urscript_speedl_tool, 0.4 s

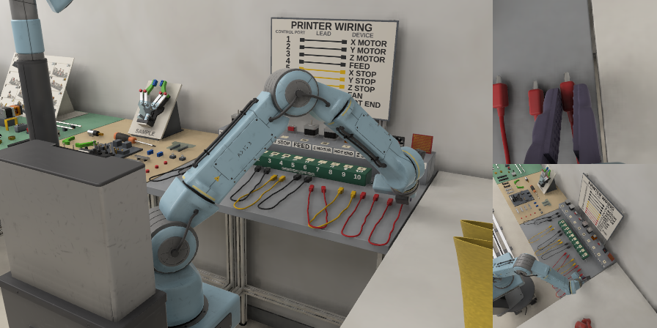R 420 537 1201, 33 68 66, 90 -1 -44, 12. Base. Camera 1419, 0 34 94, 100 1 0

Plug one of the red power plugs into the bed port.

speedl(in_tool([0.081, -0.005, -0.072, -0.01, -0.03, -1.14]), a=5)
rq_move(255)
set_base([0.000, 0.000, 0.000])
